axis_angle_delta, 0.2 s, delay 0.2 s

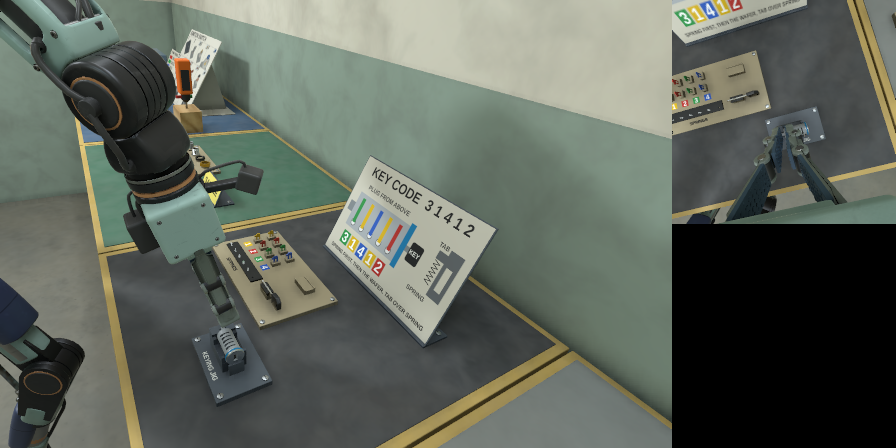R 596 -138 83, 23 13 -96, 49 -87 0, 8. Camera 698 -536 437, 7 87 -49, 100 -3 9

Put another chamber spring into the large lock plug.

position: 0.2 6.4 0.4; gripper: 0.9
